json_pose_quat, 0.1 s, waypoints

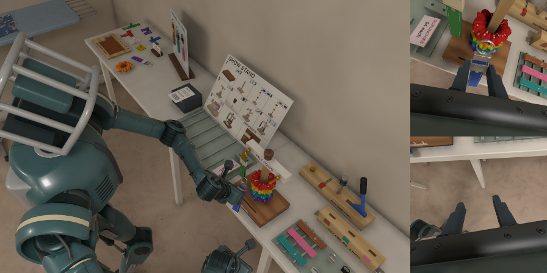R 503 -180 872, 37 34 -86, 66 -75 -1, 50. L 535 54 929, 57 40 -72, 63 -78 6, 31. Base. Camera 351 -619 1932, 7 69 -72, 99 -10 -1
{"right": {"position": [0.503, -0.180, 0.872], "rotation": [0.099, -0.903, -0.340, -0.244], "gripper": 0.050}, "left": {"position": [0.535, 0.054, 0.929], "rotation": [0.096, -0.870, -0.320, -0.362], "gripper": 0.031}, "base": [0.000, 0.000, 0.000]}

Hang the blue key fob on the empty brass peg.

{"right": {"position": [0.503, -0.181, 0.872], "rotation": [0.099, -0.904, -0.338, -0.243]}, "left": {"position": [0.574, 0.000, 0.966], "rotation": [0.129, -0.837, -0.230, -0.480], "gripper": 0.000}, "base": [-0.001, 0.000, -0.001]}
